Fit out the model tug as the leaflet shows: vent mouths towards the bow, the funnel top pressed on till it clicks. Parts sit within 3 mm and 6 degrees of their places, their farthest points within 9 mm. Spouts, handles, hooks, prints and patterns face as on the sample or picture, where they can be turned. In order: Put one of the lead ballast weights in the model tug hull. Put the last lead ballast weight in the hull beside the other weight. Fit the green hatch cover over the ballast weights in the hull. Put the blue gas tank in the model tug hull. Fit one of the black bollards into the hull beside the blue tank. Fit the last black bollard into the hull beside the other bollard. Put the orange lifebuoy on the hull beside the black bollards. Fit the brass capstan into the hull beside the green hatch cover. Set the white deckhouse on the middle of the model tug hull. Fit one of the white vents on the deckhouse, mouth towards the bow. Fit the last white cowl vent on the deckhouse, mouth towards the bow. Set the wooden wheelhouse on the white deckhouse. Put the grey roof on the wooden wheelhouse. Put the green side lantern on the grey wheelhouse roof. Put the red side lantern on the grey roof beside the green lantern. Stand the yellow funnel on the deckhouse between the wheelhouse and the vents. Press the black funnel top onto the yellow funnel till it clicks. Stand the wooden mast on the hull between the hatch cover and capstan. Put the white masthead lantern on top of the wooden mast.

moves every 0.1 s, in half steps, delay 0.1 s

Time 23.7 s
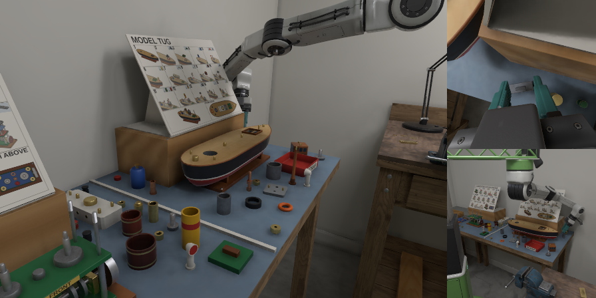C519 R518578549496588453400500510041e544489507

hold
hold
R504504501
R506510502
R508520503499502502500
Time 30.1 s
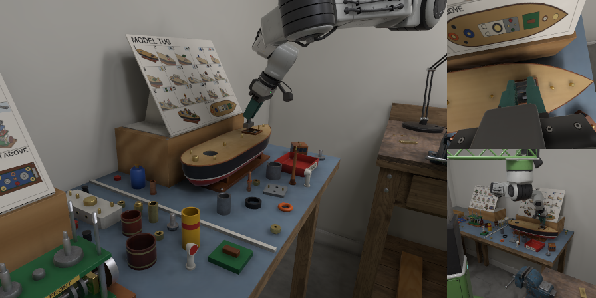C519 R523556504460588524551499586020e541481410

hold
hold
R504500501499500502500
R507502504499502502500
R507510504
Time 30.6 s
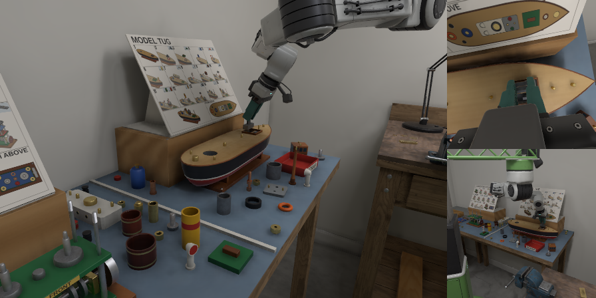C519 R524556504460588524551500586020e541482410

R502516501
R501522498
R501526498
R502528501
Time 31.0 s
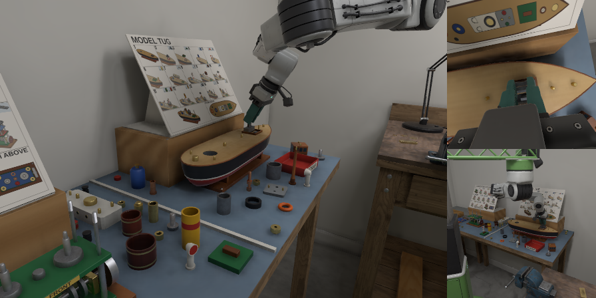C519 R524560504460588524552500586020e541485410

R502526501
R500522500
R501518498
hold
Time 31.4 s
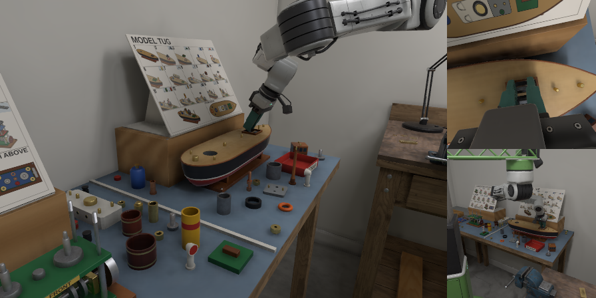C519 R524566504460588524552500586020e542489411

R500502500
hold
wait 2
R501498498500500500510
R500498500500500500508
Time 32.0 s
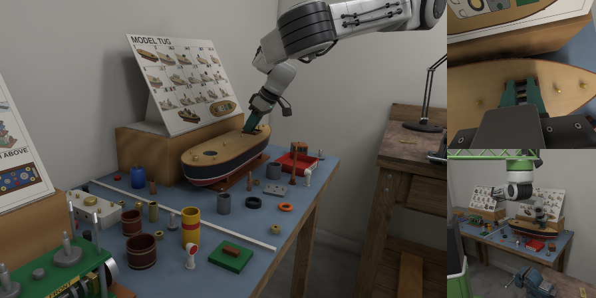C519 R524567504460588524552500586020e542489411

Re497492503
hold
hold
hold
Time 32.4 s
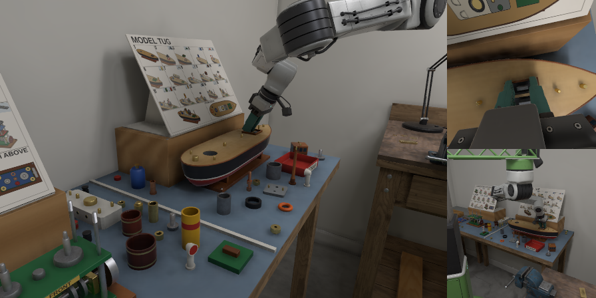C519 R524567504460588524552500586028e541488411

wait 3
R503490499
R504480499500502500523
R514470496498512499500
R528464492497524497500
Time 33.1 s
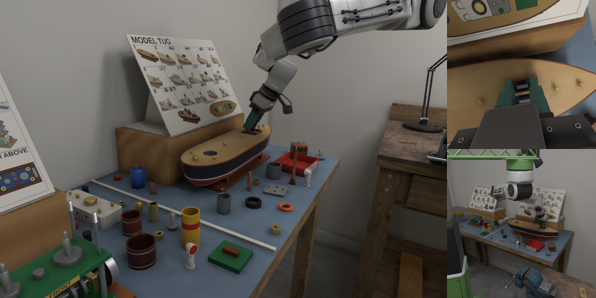C519 R525563504461589525555500584028e541486410

R545466485496538494500
R559474482494550492500
R568480478492556491500
R569484477490556492500
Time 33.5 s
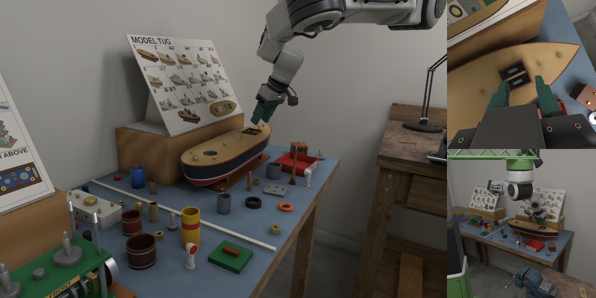C519 R537557500475591532579500561051e543473405

R566488478489556494500e503434499
R564492477491554495500e501434503
R558498479491548495500e500456506
R546504484493538496500e497472508
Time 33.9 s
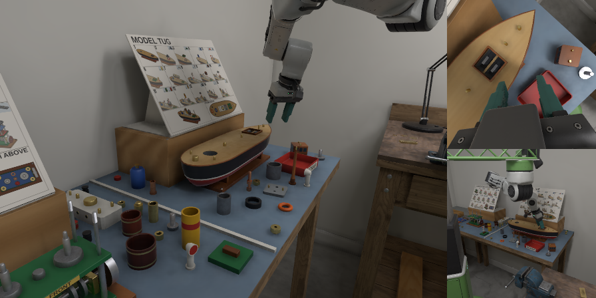C519 R550556495490594532596501527051e544461405

R528514490494524498500
R517516493498514499500
hold
R503504499
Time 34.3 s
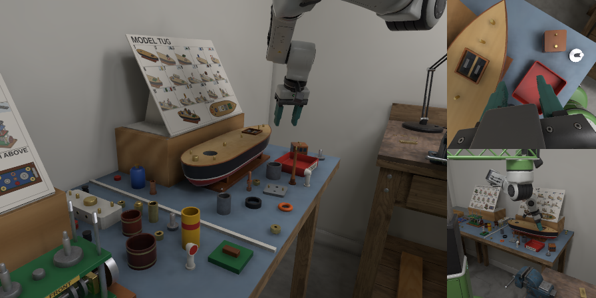C519 R554558494495595531599500515051e543461406

hold
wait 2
B500500502
B500500509
B500501518
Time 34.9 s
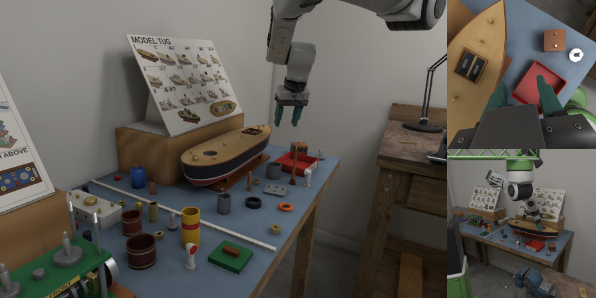C519 R554558493495595531599500516051e543461405

B499502528
B499502538
B499502546
B499502554
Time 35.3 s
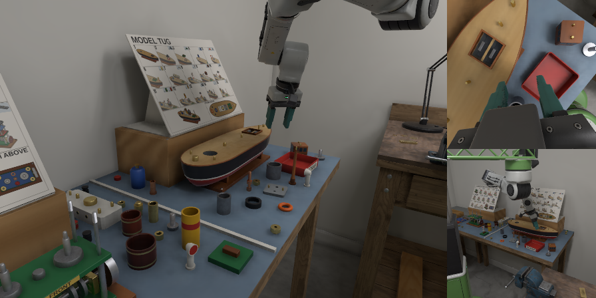C519 R542558483492595530597500526051e540461392

B498503561
B498503567
B498503571
B498504575
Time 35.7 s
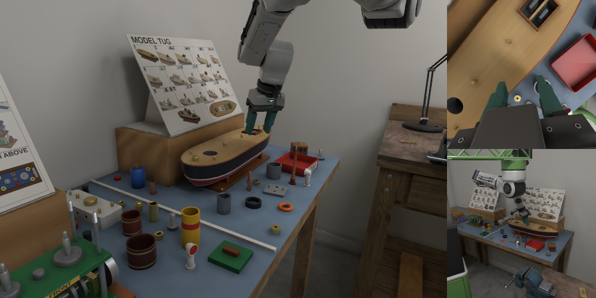C519 R523558461486595528590500544051e538461370

B498504578
B498504579
B498503579
B498503577
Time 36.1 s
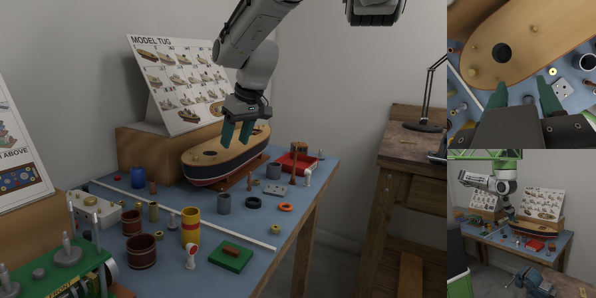C519 R506558428480595524577500564051e542461343

B498504574
B498504571
B499503566
B499502560
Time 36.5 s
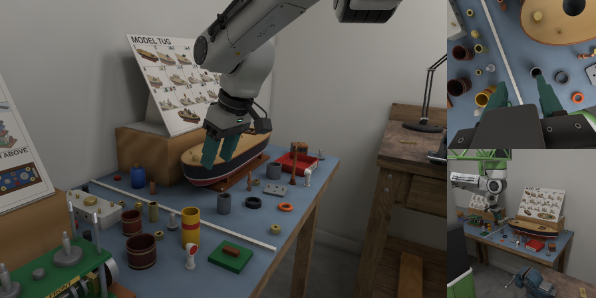C519 R497558394475595519561500580051e551461320

B499502553
B499502544
B499502535
B499501527
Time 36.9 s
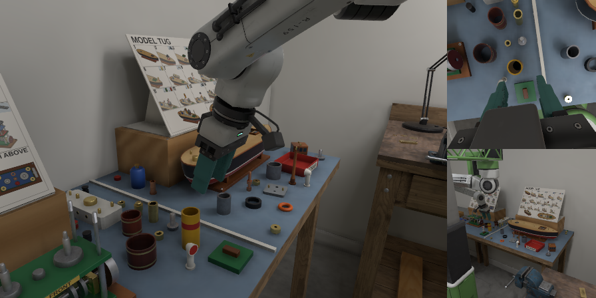C519 R495558371472595515548500588051e559461307

B499501518
hold
hold
hold
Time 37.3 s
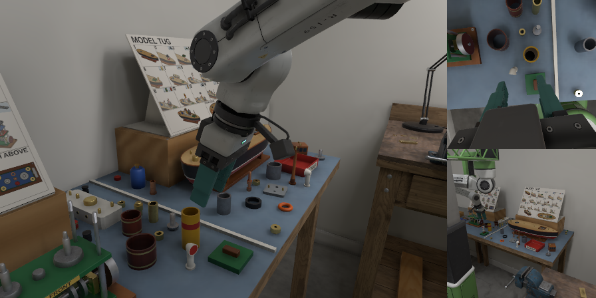C519 R496558364472595514544500590051e561461304

hold
R502502501499508497500
R506506502499518497500
R508508503497524497500
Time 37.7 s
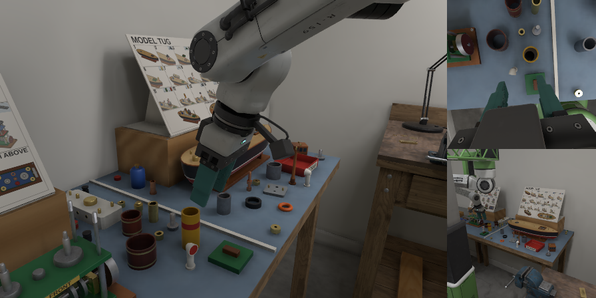C519 R496559364473595514548500588051e560460304

R509510503497530495500
R511512506496540492500
R515518505494550492500
R516520508492556493500
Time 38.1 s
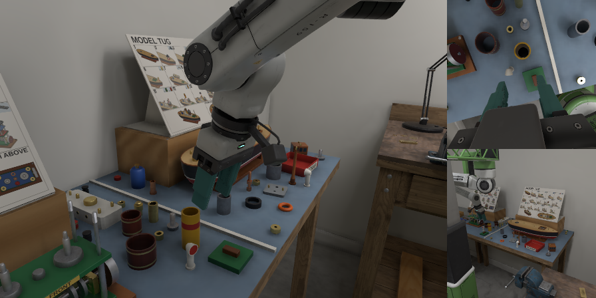C519 R498561365481597518568500573051e554456305

R517522506489560494500
R518522504489560494500
R516522503489560494500e470518503
R516524503489560496500e472526503
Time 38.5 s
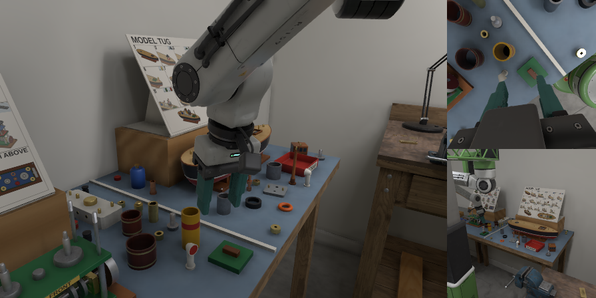C519 R502566366493598516592500538051e546457306

R516526503488560498500e465516505
R514526503488560498500e474526502
R514528503488560498500e488546498
R514532503489558501500e487546500
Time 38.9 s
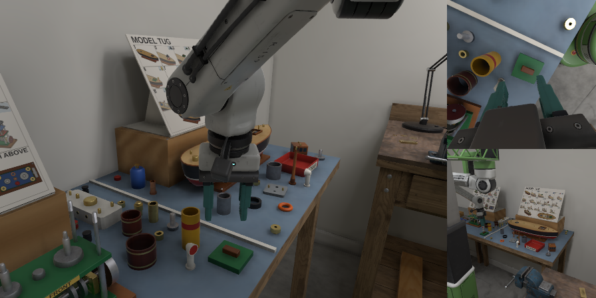C519 R505572366501600509600500495051e541464307

R512536502489556503500e489546501
R510538501491548503500
R508538503492538504500e489538503
R504532501495524503500e496532501
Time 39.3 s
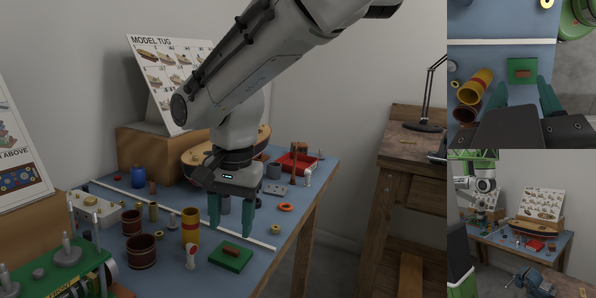C519 R507579367501600502591500458051e538472307

R504524501497512501500e495522503
R502512501e492508504
Re500504500
R500498500500500500500
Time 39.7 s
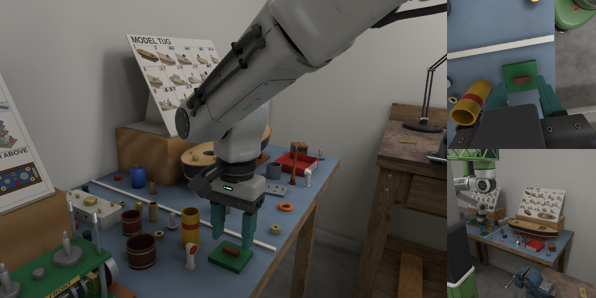C519 R508584367500600500587500450051e537475308

hold
hold
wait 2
R499500497
hold
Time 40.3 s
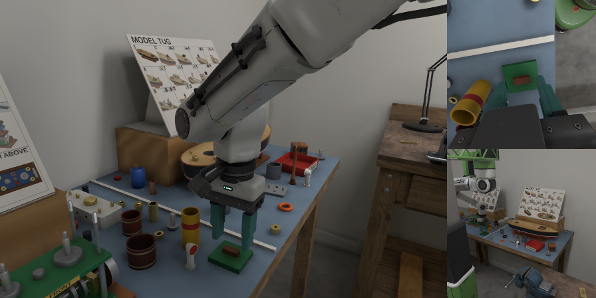C519 R507584367500600500587500450051e537475308

hold
hold
R500504500
R500510500
R499520502
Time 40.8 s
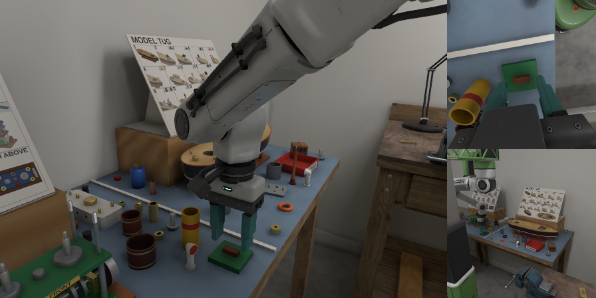C519 R507584367500600500587500450051e537476308

R501526503
R502524501
R501516498
hold
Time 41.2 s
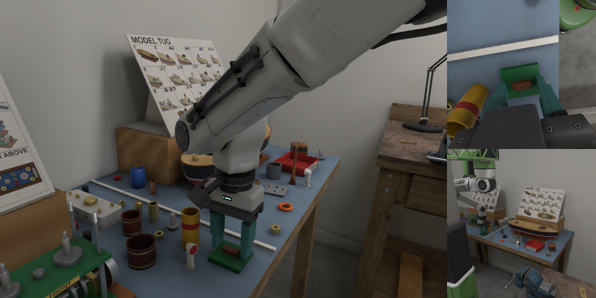C519 R507589367500600500587500450051e537480308

R500502500
R500500500500500500493
hold
R500498500500500500493
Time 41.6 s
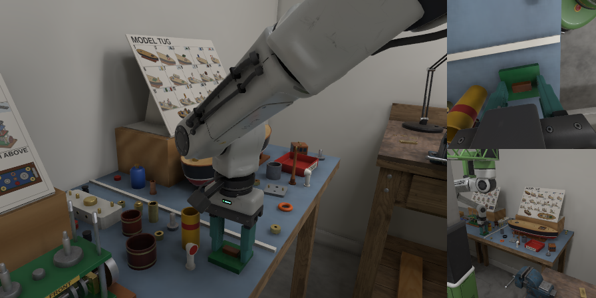C519 R507590367500600500587500450046e537480308

R500498500500500500493
R500500500500500500493
hold
R502500501500500500493
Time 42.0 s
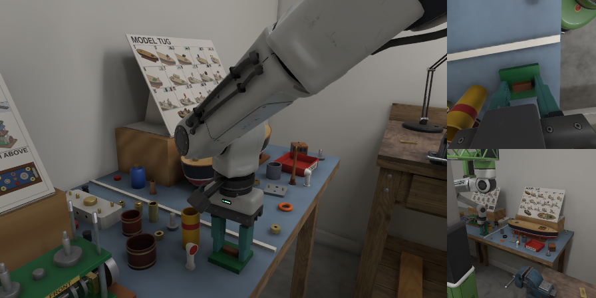C519 R507590367500600500587500450041e537480308

R502498501500500500493
R500498500500500500493
R500500500500500500493
R500500500500500500493
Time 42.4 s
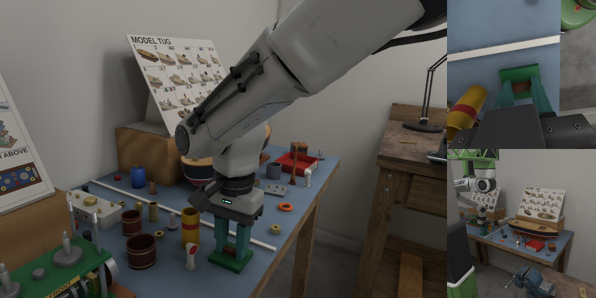C519 R507590367500600500587500450032e537480308

hold
R500500500500500500493
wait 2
R500490500
R499478502
R500460513500496500500
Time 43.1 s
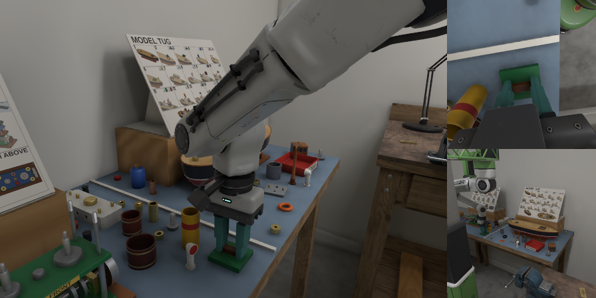C519 R507588367500600500587500450031e537478308

R499448529500492500500
R497442554500486500500
R496442577500480500500e468524513
R494448593500476500500e452548524
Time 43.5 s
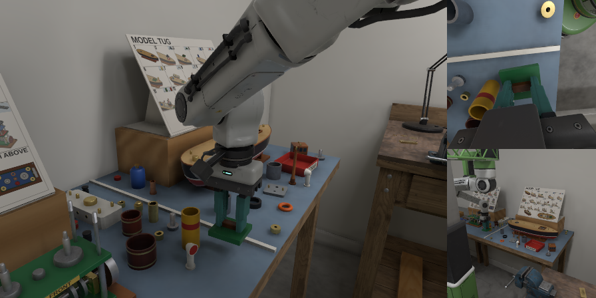C519 R507576377500600500591500459031e533478309

R493454597500474500500
R494458599500474500500
R494460599500474500500
R494460601500474500500
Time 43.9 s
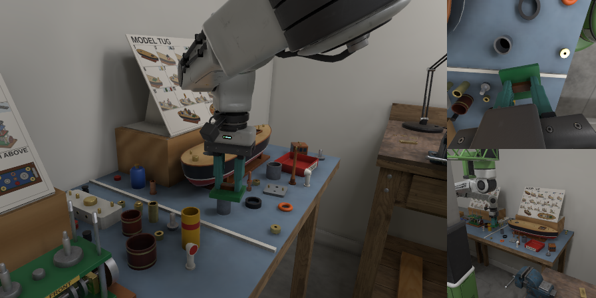C519 R505567398500600500597500477031e517488318

R494458601500472500500
R494458601500472500500
R494460599500472500500
R497460598500474500500
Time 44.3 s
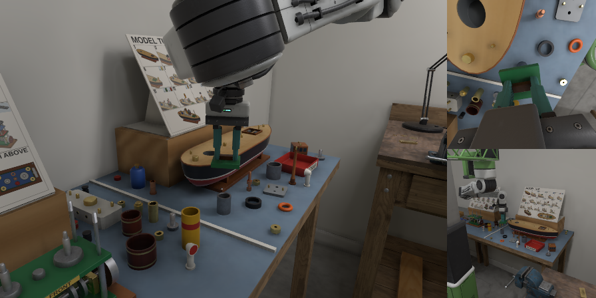C519 R504558419500600499600500497031e498497337

R501458599502474501500
R507458599502472501500
R511458599500470500500e434494621
R520460597500470500500e437474625
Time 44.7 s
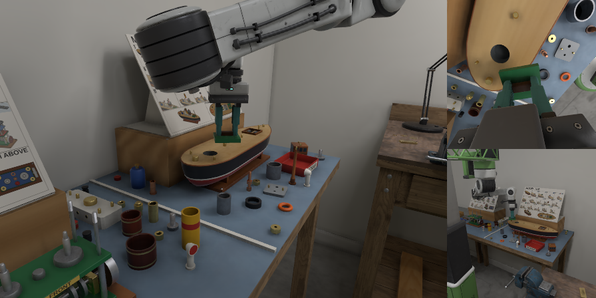C519 R505549440500600500599500517031e483499361

R527458595500472500500e444452625
R539458591500472500500e456458625
R549460588502470501500e473472626
R560470581502472501500e482462625
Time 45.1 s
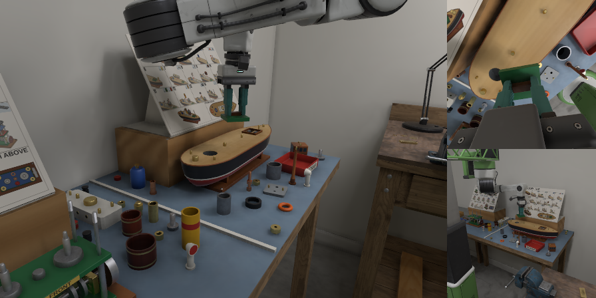C519 R513541459500600500593500537031e473492388

R564482574500474500500e491468617
R558522559500478500500e505504594
R545560542500482500500e513540561
R526576523503490499500e515546526
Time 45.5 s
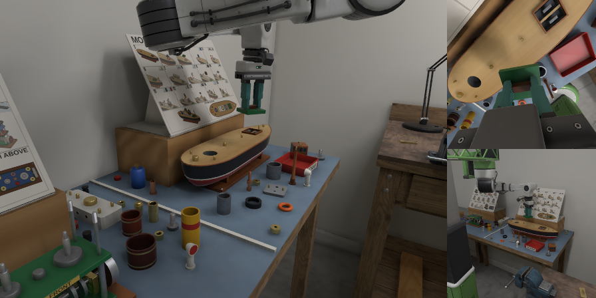C519 R524545472499600499585501552031e474491408

R513568511503496499500
R503550503
R502530501
R501514498
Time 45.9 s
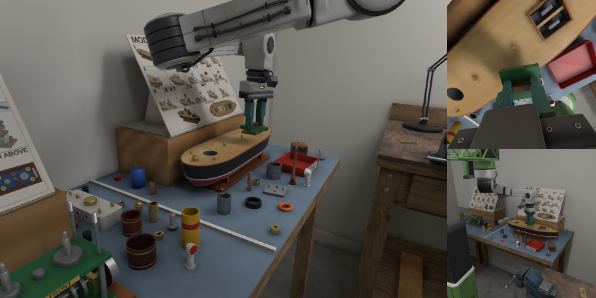C519 R526556474500600500584500554031e475498408

hold
R500500500
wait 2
B500504500
B498514500
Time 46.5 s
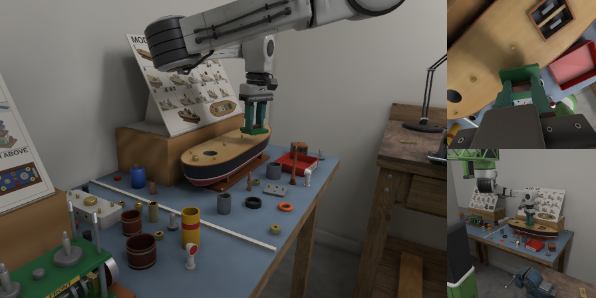C519 R526557473500600500585500553031e475498408

B496526500
B495534500
B495535500
B496529500
